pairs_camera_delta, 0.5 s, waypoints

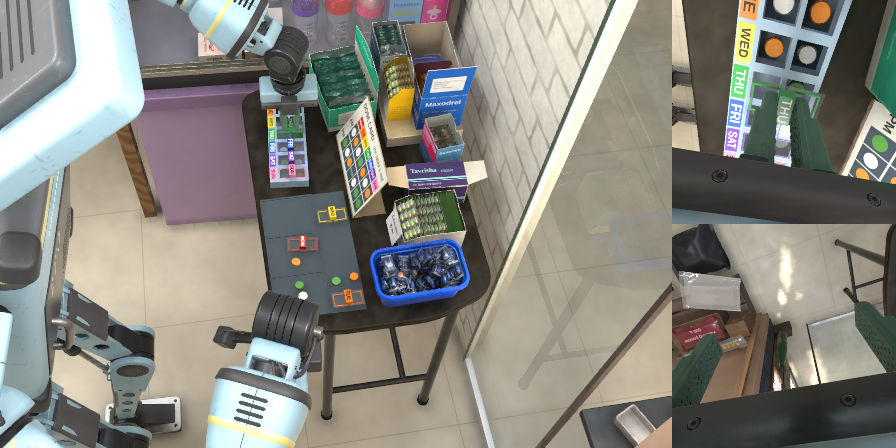R -67 232 1167, -2 52 85, -6 -85 52, 110. L -95 -211 1661, -1 52 85, 100 -6 6, 12. Base. Camera 2066, 2 -52 -85

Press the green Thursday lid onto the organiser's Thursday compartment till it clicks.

R: position x=+0 y=+0 z=+0 | L: position x=-2 y=+8 z=+12 rotation rx=+0.0 ry=+0.3 rz=+0.4 grip=-4 | base forward=+0 left=+0 turn_left=+0.0
